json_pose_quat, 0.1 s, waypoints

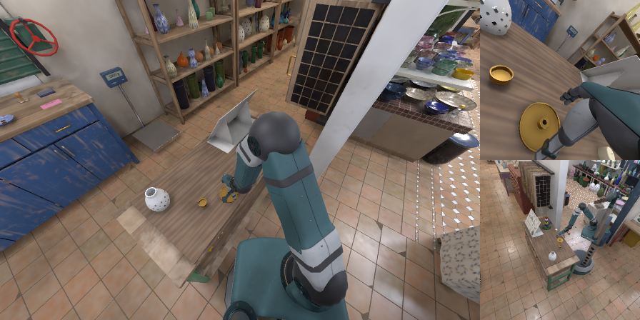R 412 288 82, 0 0 -100, 79 61 0, 96, tips 15 -12 123, 21 105 124, 4 105 125. Base. Head 7 52. Camera 15 182 847, 61 7 -79, 12 -99 0
{"arm": {"position": [0.412, 0.288, 0.082], "rotation": [0.000, -0.443, -0.897, 0.001], "gripper": 0.096, "thumb": [0.015, -0.012, 0.123], "index": [0.021, 0.105, 0.124], "middle": [0.004, 0.105, 0.125]}, "base": [0.000, 0.000, 0.000], "head": [0.119, 0.903]}

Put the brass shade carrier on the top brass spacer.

{"arm": {"position": [0.412, 0.291, 0.073], "gripper": 0.062, "thumb": [0.015, 0.008, 0.125], "index": [0.021, 0.080, 0.125], "middle": [0.004, 0.084, 0.125]}, "head": [0.109, 0.902]}
